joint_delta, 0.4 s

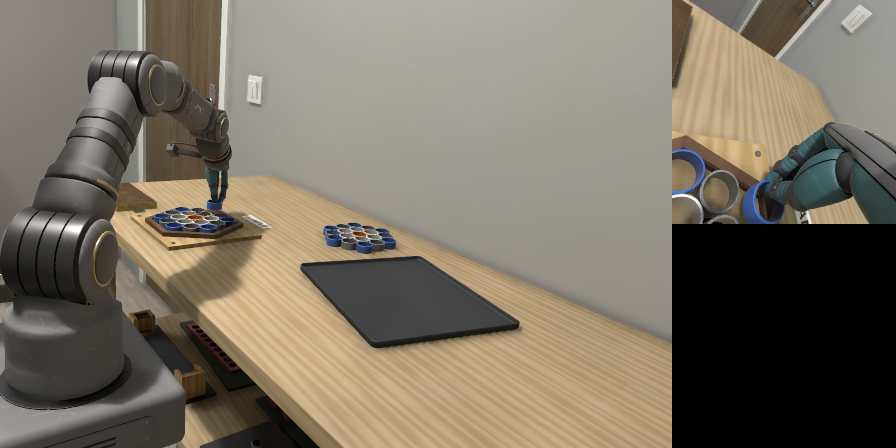R joints -50 37 -6 75 11 28 -8, 468 444 49, 3 5 -100, 68 73 6, 0, tips 13 35 104, 18 43 106, 4 43 105. Torso joints 445. Base. Camera -71 -665 374, 60 75 -28, 79 -60 10

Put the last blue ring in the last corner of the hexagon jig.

R492501494518493476504500t501508497i499495498m501497499 B500500500
